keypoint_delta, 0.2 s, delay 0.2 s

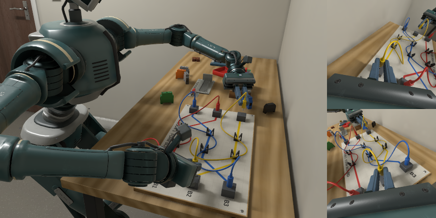R 77 418 527, 56 50 65, 76 1 -65, 13. L 297 416 892, 4 49 -87, -100 -1 -5, 13. Base. Camera 498, 0 45 89, 100 -1 0

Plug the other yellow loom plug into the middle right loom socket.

R498504501510500493491500509 L499504498511500502486500500 B500500500
